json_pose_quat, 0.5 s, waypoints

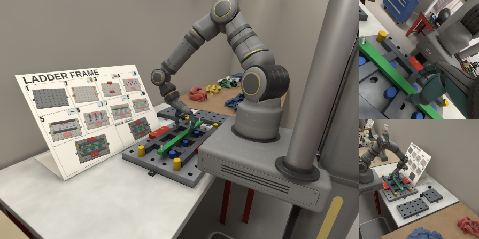R 329 -17 71, 0 2 -100, -100 -1 0, 44, tips 13 11 104, 20 67 106, 6 68 106. Base. Camera -10 613 388, 46 -81 -37, -86 -51 3
{"arm": {"position": [0.329, -0.017, 0.071], "rotation": [0.005, -0.710, 0.705, 0.006], "gripper": 0.044, "thumb": [0.013, 0.011, 0.104], "index": [0.020, 0.067, 0.106], "middle": [0.006, 0.068, 0.106]}, "base": [0.000, 0.000, 0.000]}

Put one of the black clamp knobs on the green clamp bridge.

{"arm": {"position": [0.329, -0.017, 0.081], "rotation": [0.009, -0.709, 0.705, 0.004], "gripper": 0.045, "thumb": [0.013, 0.010, 0.104], "index": [0.020, 0.068, 0.106]}, "base": [0.000, 0.001, 0.000]}
